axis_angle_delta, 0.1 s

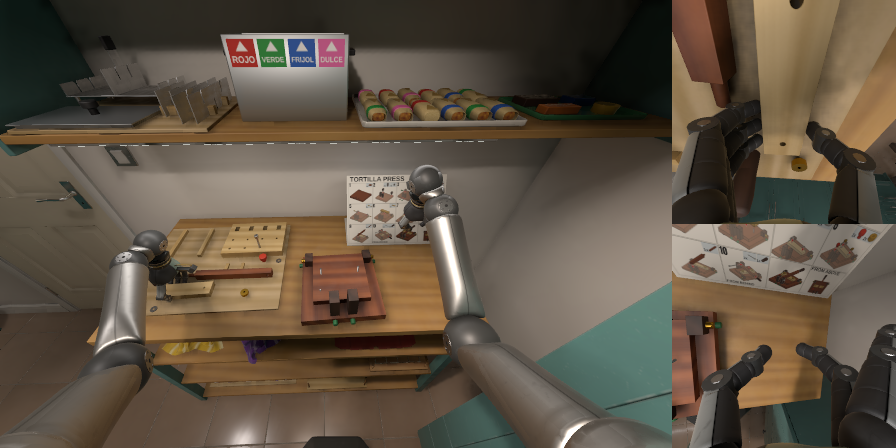R 698 -267 230, 33 -21 -92, 17 -94 28, 27, tips 0 -23 145, 23 101 131, 0 22 147, -23 98 133. L 581 573 33, -2 19 -98, -100 -8 0, 49, tips 0 34 145, 23 -33 147, 0 -32 147, -23 -32 147. Base. Head 0 41. Camera 140 2 726, 75 0 -66, 0 -100 0

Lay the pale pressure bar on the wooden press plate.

right position: 0.0 0.0 0.0; gripper: 2.7; thumb: 0.0 0.0 0.0; index: 0.0 0.2 -0.2; middle: 0.0 0.0 0.0; ring: 0.0 0.6 -0.6
left position: 0.0 0.0 -0.2; rotation: 0.01 -0.99 0.14 0.1; gripper: 4.6; thumb: 0.0 0.0 -0.1; index: 0.0 0.6 0.0; middle: 0.0 -0.1 0.0; ring: 0.0 0.2 0.0
base: 0.0 0.0 0.0
